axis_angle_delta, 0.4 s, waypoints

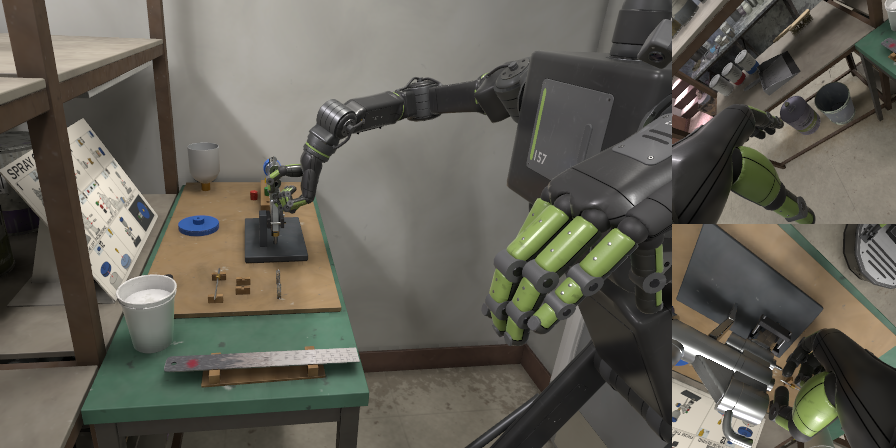R 516 -356 155, 92 -2 -39, -39 8 -92, 4, tips 18 33 106, 18 61 108, 6 43 74, -10 40 66, -22 39 59. L 334 386 352, 0 0 -100, -100 0 0, 96, tips 15 12 123, 21 -106 124, 4 -106 125, -13 -107 122, -28 -104 102. Base. Camera 559 648 534, -17 -90 -40, -98 17 4

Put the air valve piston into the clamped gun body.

right position: 0.0 -0.7 0.0; rotation: 0.13 -0.99 0.03 0.4; gripper: 0.5; thumb: 0.0 0.0 0.0; index: 0.0 0.0 0.0; middle: 0.0 0.0 0.0; little: 0.1 0.0 0.0
left position: 0.0 0.0 0.0; rotation: -0.11 -0.99 0.02 0.1
base: 0.0 0.0 0.0
